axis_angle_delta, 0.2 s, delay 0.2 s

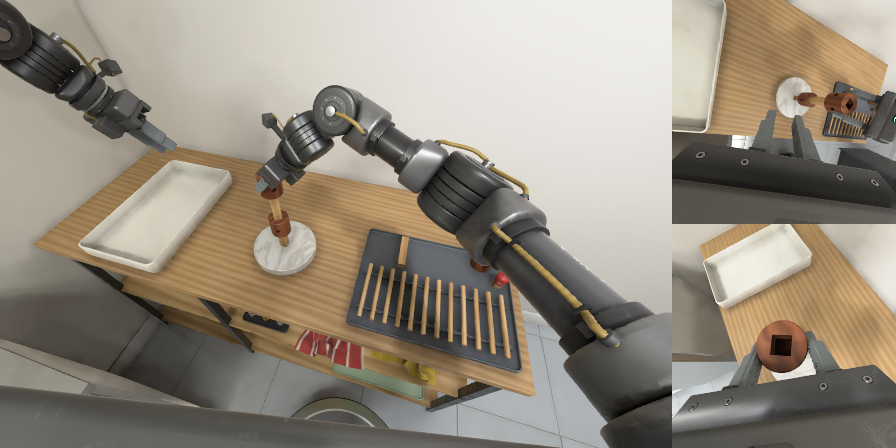R 608 215 298, 28 58 -76, 90 -44 0, 57. L 593 426 392, 27 -36 -89, -19 -93 32, 24. Base. Camera 127 7 727, 64 6 -77, 9 -100 0

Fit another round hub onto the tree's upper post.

right position: 0.0 0.0 -2.0; rotation: 0.05 -0.33 -0.94 0.1; gripper: 4.7
left position: 0.0 0.0 0.0
base: 0.0 0.0 0.0
